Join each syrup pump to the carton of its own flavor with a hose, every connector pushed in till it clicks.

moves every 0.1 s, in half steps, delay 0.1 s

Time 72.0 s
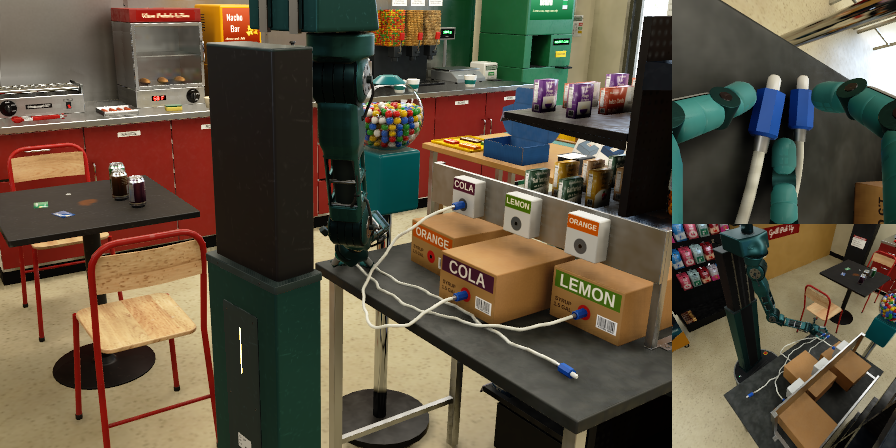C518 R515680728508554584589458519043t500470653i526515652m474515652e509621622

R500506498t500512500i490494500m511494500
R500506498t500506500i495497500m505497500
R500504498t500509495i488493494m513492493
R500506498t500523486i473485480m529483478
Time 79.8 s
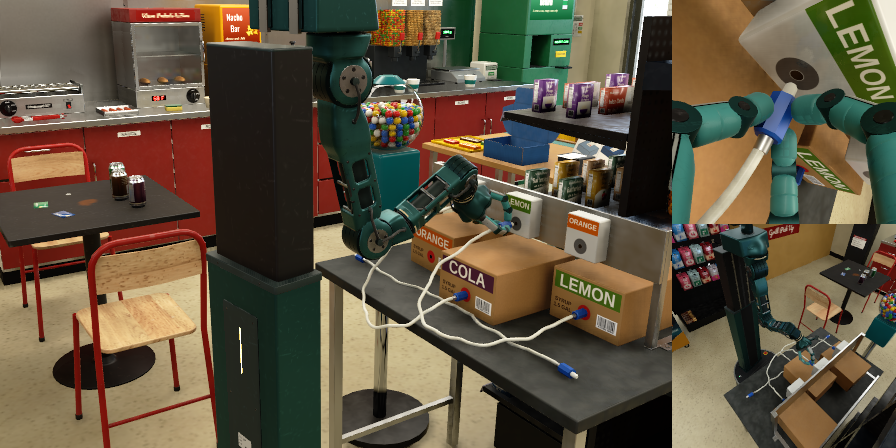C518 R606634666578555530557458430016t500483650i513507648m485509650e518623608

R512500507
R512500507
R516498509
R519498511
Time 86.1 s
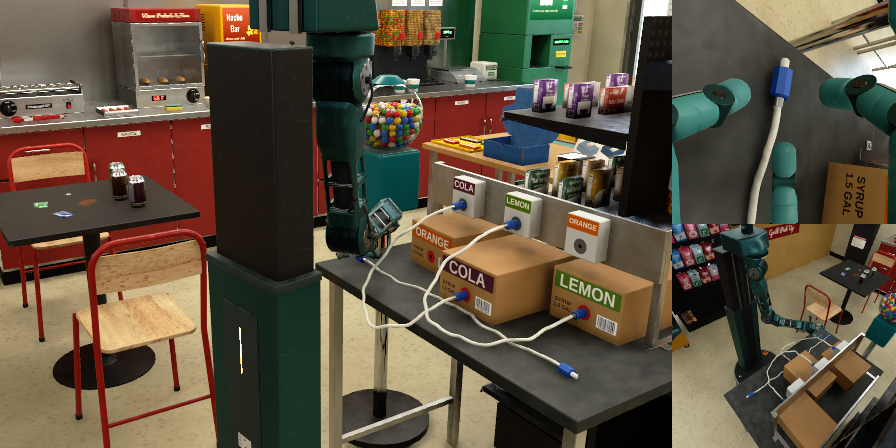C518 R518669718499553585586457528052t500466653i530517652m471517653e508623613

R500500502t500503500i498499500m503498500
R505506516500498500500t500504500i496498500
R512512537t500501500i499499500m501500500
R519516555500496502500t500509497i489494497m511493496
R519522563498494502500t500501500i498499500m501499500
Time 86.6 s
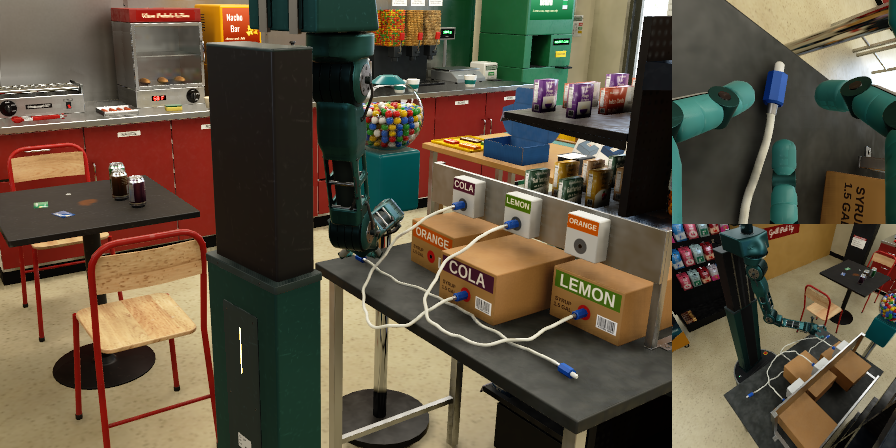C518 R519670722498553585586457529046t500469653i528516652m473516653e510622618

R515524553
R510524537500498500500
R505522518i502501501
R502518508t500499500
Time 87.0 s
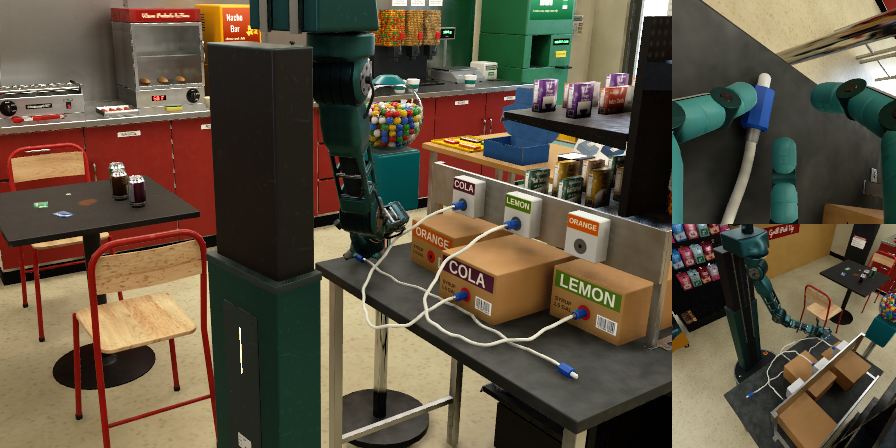C518 R522676734495553585585458532042t500470652i525515652m475515652e516617631

R498516506
R500514506
R500510502
hold
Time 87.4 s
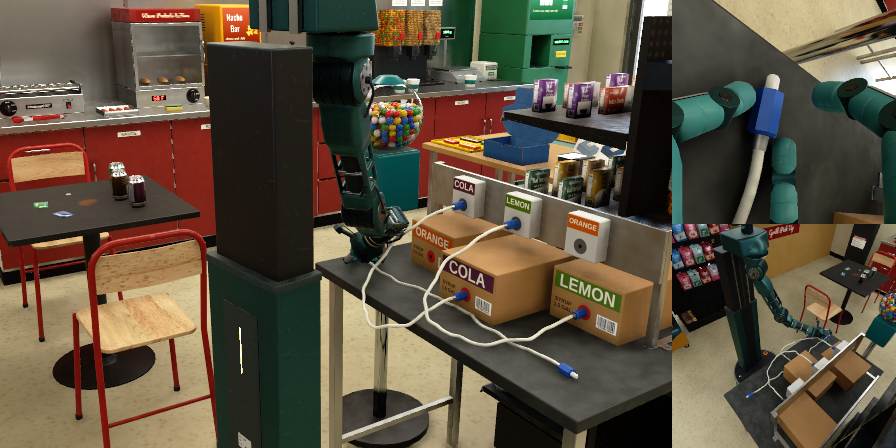C518 R522680735495553584585458532043t500470652i526515652m474515653e517616635

R500500500
hold
Rt500503500i498499500m503499500
R500502500t500508500i493496500m507496500
R500504498t500512500i490494500m511494500
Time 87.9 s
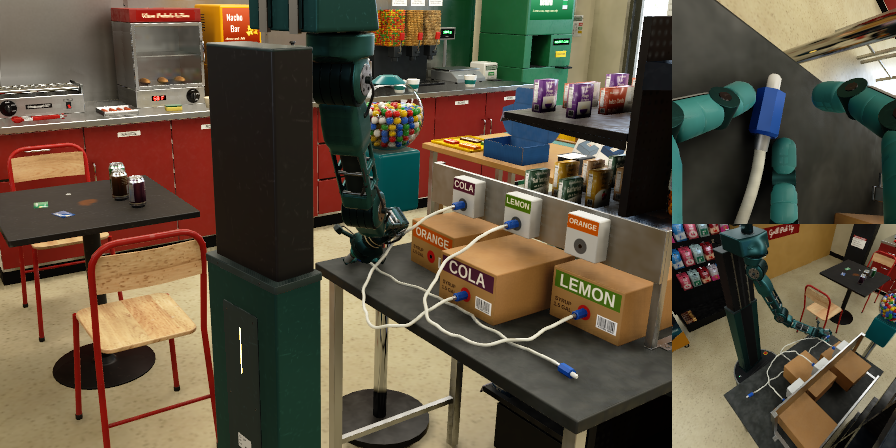C518 R522680735495553584585458532043t500470652i526515652m475515653e517615635

R500504498t500512500i489494500m511494500
R500506496t500504499i494497498m506497498
R500506498t500516491i480489487m522487486
R500506498t500528481i468482472m536479469
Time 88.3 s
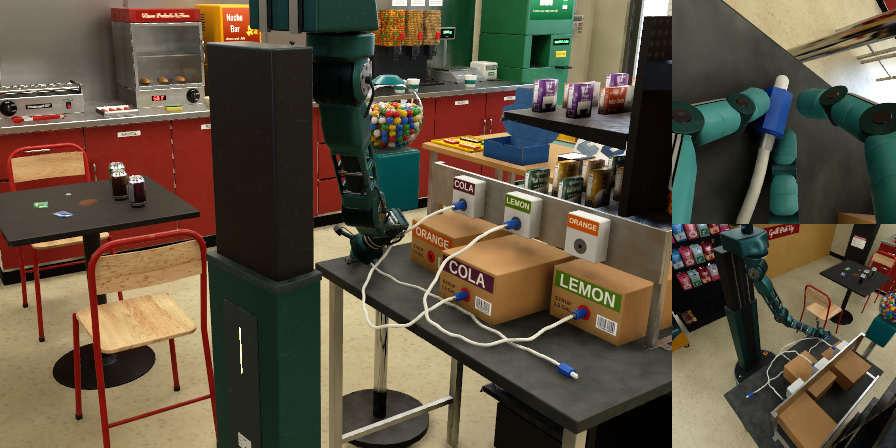C518 R522680735495553585585458532024t500480653i516509653m482511654e517615635

Rt500534476i466480467m540477462
Ri473484475m538478464
Ri476486479m537479466
R500506498i477486480
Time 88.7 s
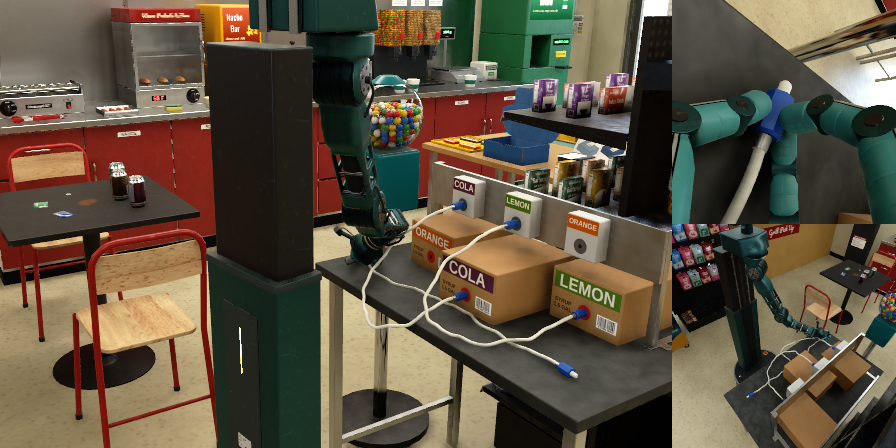C518 R522681734495553585585458531011t500481651i505503644m485508650e517615636

Rm537478466
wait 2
Ri510506507
Ri516509509
Ri519511510
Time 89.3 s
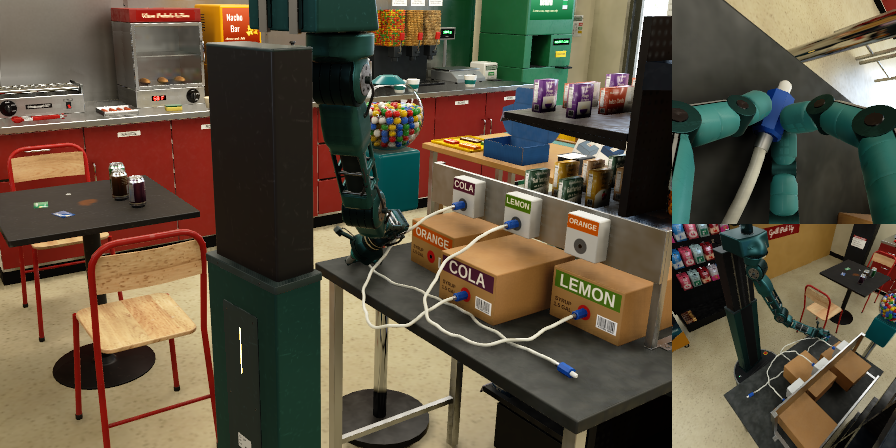C518 R522681734495553585585458531012t500482651i507504646m485508650e517615636

Ri514508506
Ri498499499
Ri491495495
hold
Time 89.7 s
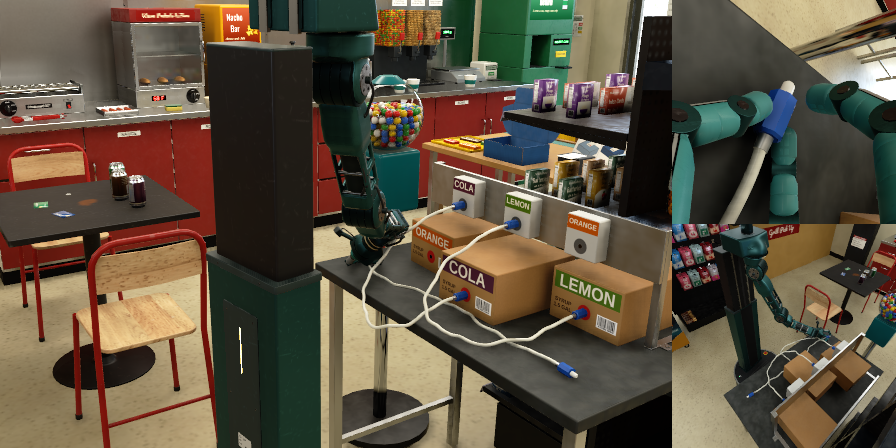C518 R522681734495553585585458532022t500482651i520512653m485508650e517615636

hold
hold
R500492500
R500482500
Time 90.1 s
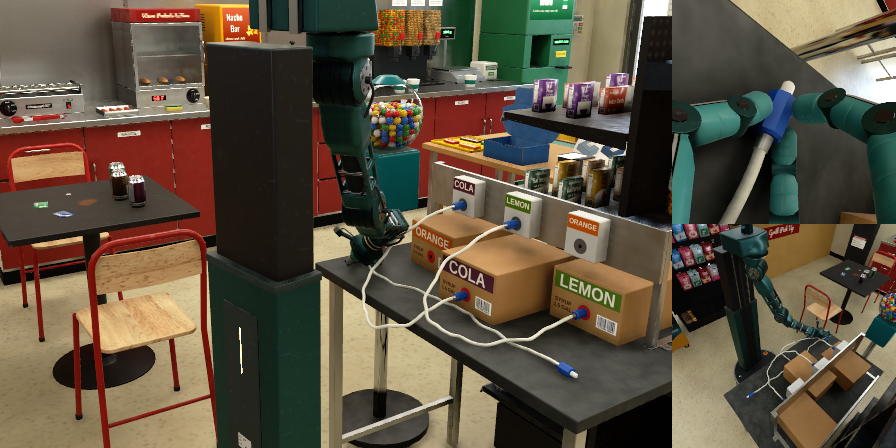C518 R522681734495553584585458532017t500482651i513508649m485508650e517615636

R500468500500502498500
R500460498498506498500
R502458498494516496500
R506462498492528494500
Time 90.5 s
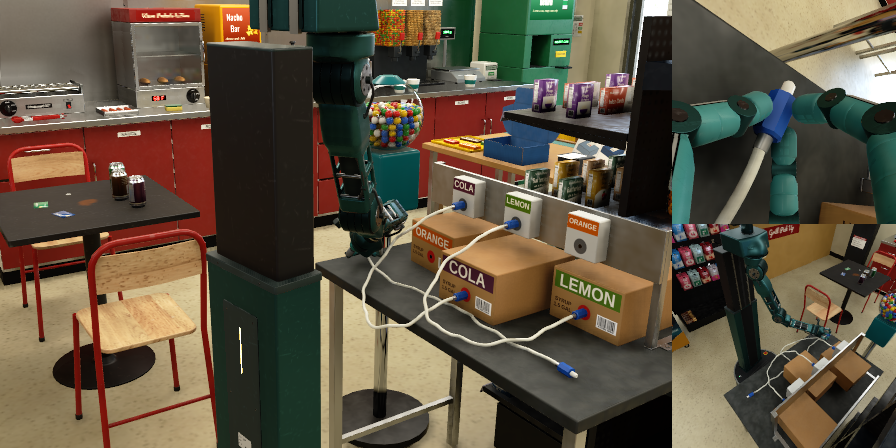C518 R523674734499555584586457529017t500482651i513508649m485508650e516617632

R508474496492536492500
R510486495491540489500
R512494491493542490500
R514498491493544490500
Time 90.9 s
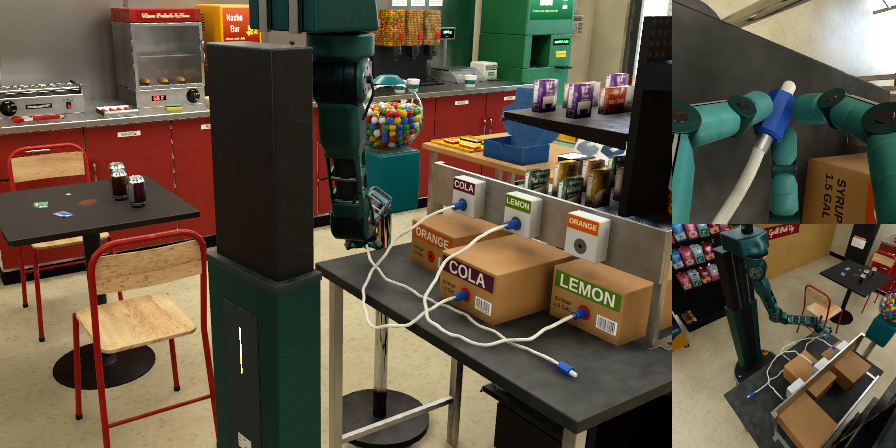C518 R525669733525559577588452509017t500482651i513508649m485508650e510620627

R515502489492544492500
R515500489494542492500
R515502487497542490500
R517504485497542490500
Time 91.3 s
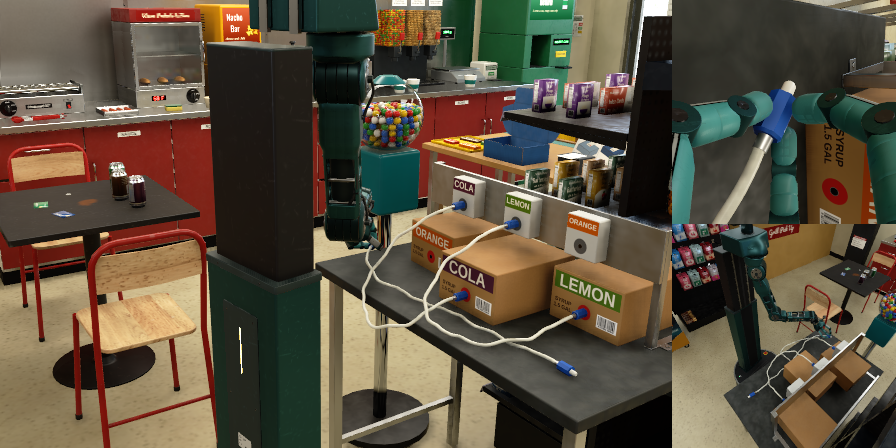C518 R529669730551560561583446484017t500482651i513508649m485508650e507620626

R517504483499540490500
R519504481499540490500
R523506475499542490500
R530508465501544488500
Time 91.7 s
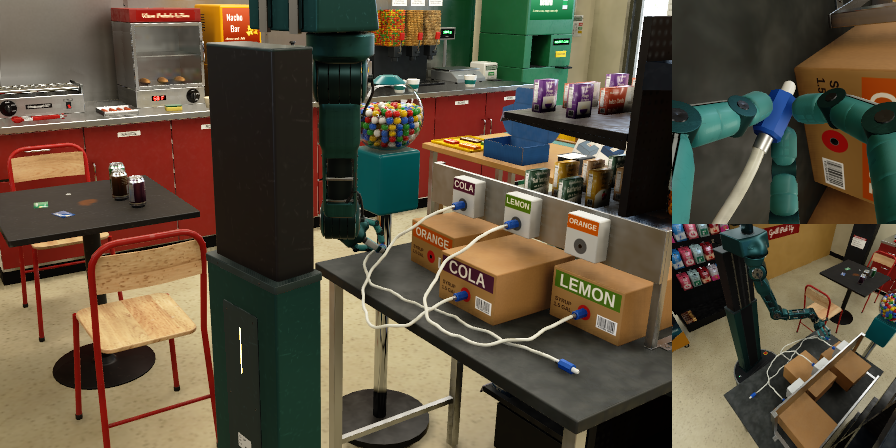C518 R534670725572556542570440461017t500482651i513508649m485508650e504620628

R547510444499540486500
R564512429497536484500
R574510432495524486500
R571506448495512490500
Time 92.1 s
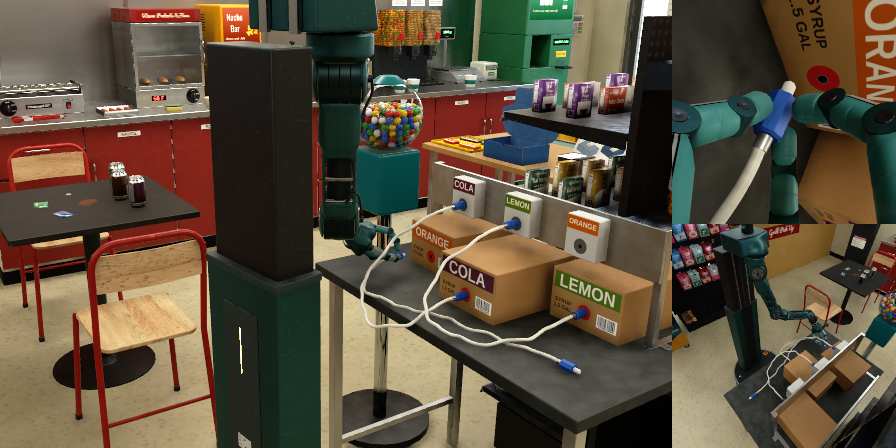C518 R546672713586547519549433445017t500482651i513508649m485508650e503620628

R559502477496506494500
R544500504
R523500511
hold
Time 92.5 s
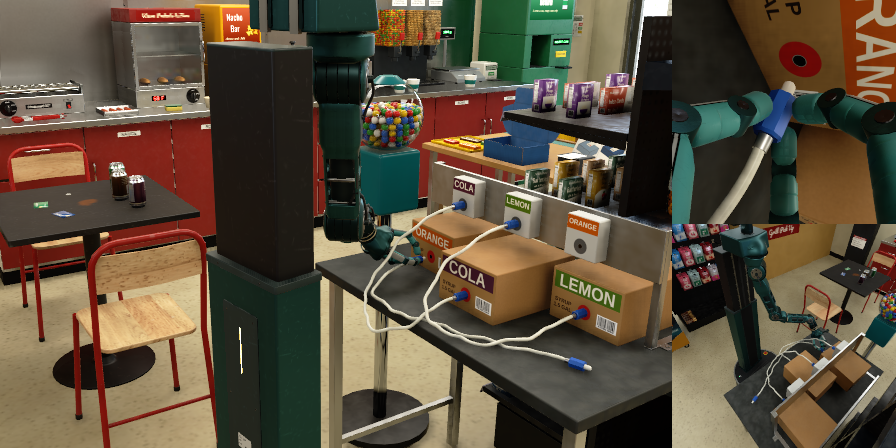C518 R558673709588544514544430444017t500482651i513508649m485508650e506620626

hold
hold
hold
hold
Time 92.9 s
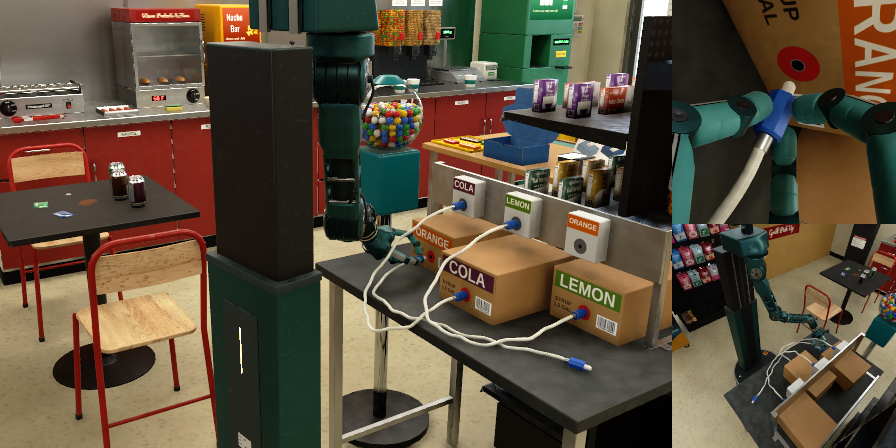C518 R558673709588544514544430444017t500482651i513508649m485508650e506620627

R504500504498502502500
R507498510498504502500
R509498512498506502500
R509498511498506504500
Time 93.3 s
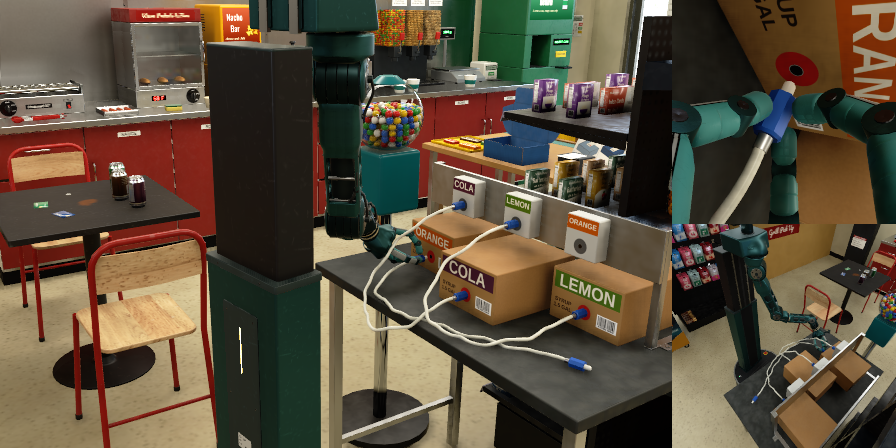C518 R559672710588545512544430444017t500482651i513508649m485508650e507619629

R510500509
R512500507
R514500507
R518498509
